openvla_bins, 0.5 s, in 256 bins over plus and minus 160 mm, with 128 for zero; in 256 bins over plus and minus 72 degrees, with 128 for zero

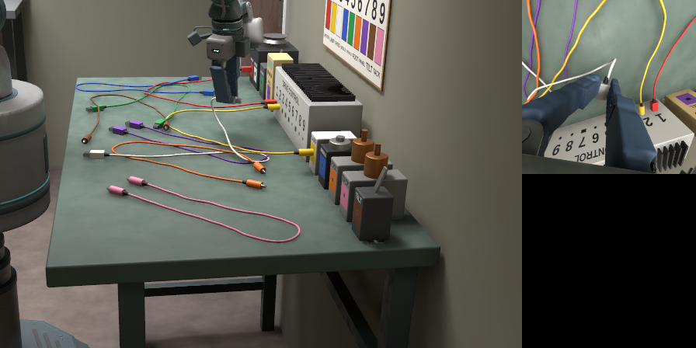R -68 -168 1630, 1 87 49, 37 -45 81, 15. Base. Camera 520, 4 -93 -36

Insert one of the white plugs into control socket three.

171 130 168 131 82 110 0 128 128 128
